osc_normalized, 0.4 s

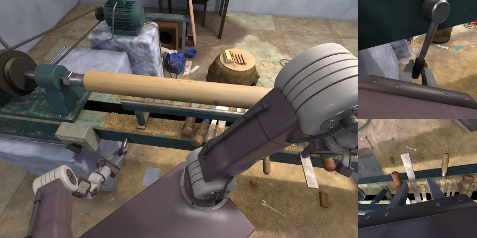R -89 -550 1015, -2 -30 -95, 68 69 -23, 50. L 504 -33 665, 50 -75 -43, -86 -38 -34, 23. Camera -4 -43 1574, 45 -34 -83, -60 -80 0

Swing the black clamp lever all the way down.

[-0.017, 0.018, 0.008, 0.000, 0.000, 0.000, 0.09, -0.130, -0.136, -0.036, -0.294, 0.301, 0.008, 0.71]
